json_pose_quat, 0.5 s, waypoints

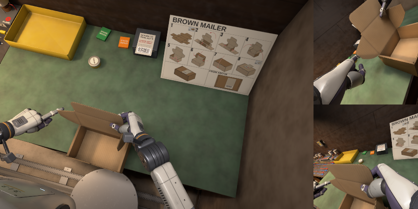R 369 -100 1083, -9 82 -56, 99 3 -11, 0, tips 17 41 124, 22 52 126, 5 52 124, -12 50 121, -27 49 109. L 310 179 994, 15 -9 -99, -85 50 -17, 0, tips 26 -84 87, 26 -143 97, 5 -40 64, -10 -38 58, -21 -38 54. Base. Camera 208 -292 1871, 32 7 -94, 25 -97 1
{"right": {"position": [0.369, -0.100, 1.083], "rotation": [0.368, -0.634, -0.616, -0.288], "gripper": 0.000, "thumb": [0.017, 0.041, 0.124], "index": [0.022, 0.052, 0.126], "middle": [0.005, 0.052, 0.124], "ring": [-0.012, 0.050, 0.121], "little": [-0.027, 0.049, 0.109]}, "left": {"position": [0.310, 0.179, 0.994], "rotation": [0.043, -0.492, 0.866, -0.075], "gripper": 0.000, "thumb": [0.026, -0.084, 0.087], "index": [0.026, -0.143, 0.097], "middle": [0.005, -0.040, 0.064], "ring": [-0.010, -0.038, 0.058], "little": [-0.021, -0.038, 0.054]}, "base": [0.000, 0.000, 0.000]}

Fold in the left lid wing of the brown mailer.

{"right": {"position": [0.366, -0.099, 1.077], "rotation": [0.369, -0.637, -0.615, -0.282], "thumb": [0.020, 0.076, 0.104], "index": [0.019, 0.029, 0.114], "middle": [0.005, 0.043, 0.119], "ring": [-0.012, 0.046, 0.119], "little": [-0.027, 0.048, 0.109]}, "left": {"position": [0.279, 0.161, 0.997], "rotation": [0.043, -0.491, 0.867, -0.075], "index": [0.034, -0.144, 0.096], "ring": [-0.010, -0.037, 0.058]}}
